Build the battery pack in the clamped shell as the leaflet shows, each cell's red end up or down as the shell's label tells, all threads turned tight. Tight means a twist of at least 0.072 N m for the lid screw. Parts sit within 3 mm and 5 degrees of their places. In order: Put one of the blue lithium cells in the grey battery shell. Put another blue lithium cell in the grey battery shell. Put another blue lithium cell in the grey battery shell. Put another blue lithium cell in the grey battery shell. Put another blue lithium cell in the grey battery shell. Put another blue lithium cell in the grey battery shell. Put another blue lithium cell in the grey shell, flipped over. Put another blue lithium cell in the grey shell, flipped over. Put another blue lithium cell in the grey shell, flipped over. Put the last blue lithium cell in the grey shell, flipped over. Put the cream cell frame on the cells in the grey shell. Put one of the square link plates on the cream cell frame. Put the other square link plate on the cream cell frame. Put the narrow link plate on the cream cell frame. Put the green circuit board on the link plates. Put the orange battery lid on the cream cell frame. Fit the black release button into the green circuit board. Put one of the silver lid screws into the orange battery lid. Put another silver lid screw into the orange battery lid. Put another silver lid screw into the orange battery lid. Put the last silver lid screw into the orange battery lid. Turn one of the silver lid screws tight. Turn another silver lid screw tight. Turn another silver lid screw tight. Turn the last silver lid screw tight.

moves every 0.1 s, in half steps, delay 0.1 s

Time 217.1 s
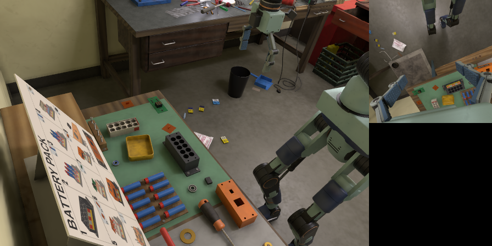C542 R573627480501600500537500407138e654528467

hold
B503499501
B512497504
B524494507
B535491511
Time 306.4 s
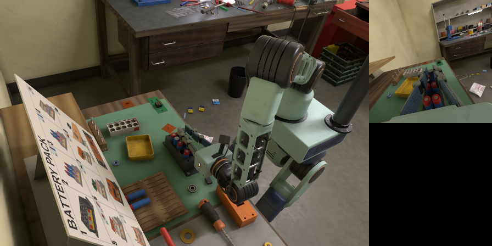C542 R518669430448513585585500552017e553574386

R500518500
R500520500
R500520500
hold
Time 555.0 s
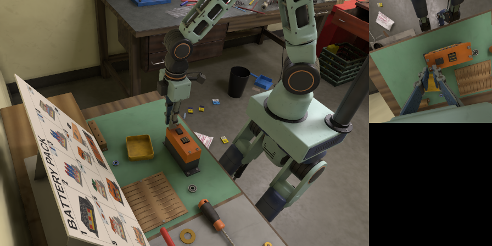C542 R506667439501600501565500424014e563534459

R500500500498384501500e495508534
R500500500498386501500
R500500500497388499500
R502502499499386498500
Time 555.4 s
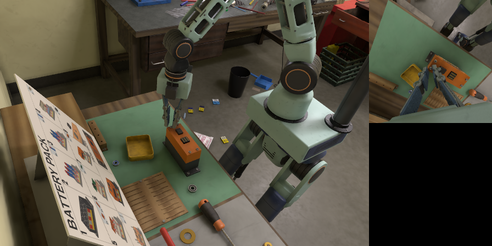C542 R506667439501600501600499499014e562536466

R500500500500386500500
R500500500498388501500
R500500500498388501500
R500500500499386498500e491522549
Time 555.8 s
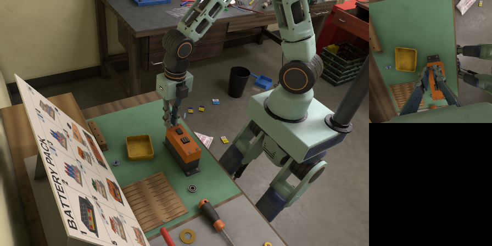C542 R506667439501600501566499575014e561538473

R500500500499386498500
R500500500498388501500
R502500499498386501500
R502502499499388498500e485536555
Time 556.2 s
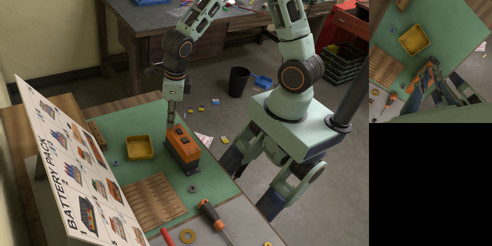C542 R506667439501600501497499600014e559542482

R500502500499394498500e478560581
R498500501498434501500e483550566
R499500503498476501500
hold
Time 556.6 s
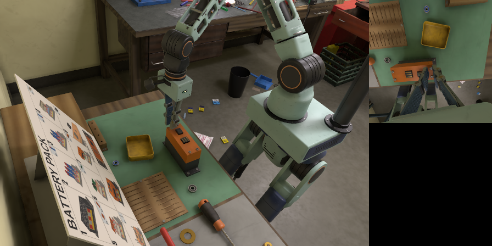C542 R506667439501600501432500573014e556552496

hold
R500502500500496500500e496508505
R501504497500490500500e494516513
R501506497500484500500e492520517
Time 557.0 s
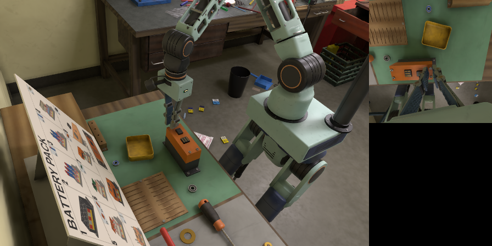C542 R506667439501600501430500571014e555554497

R502508499500480500500e487534527
R500512500500486500500e486532526
R501516502500494500486e489520512
Re494506502
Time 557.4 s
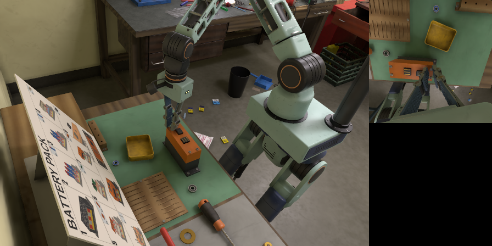C542 R506669439501600501422500563014e552560501

R502506499
hold
R503504498500508500500
R503504498500548500500
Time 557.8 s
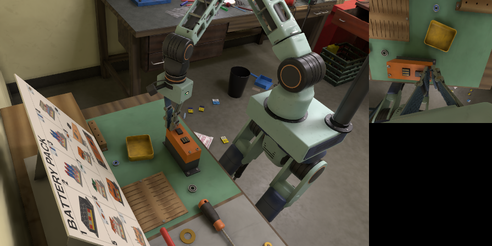C542 R506670439501600501423500563008e552559501

R503504498502592499500
R503504498502612499500
R503504498502616499500e510464456
R502504499500614500500
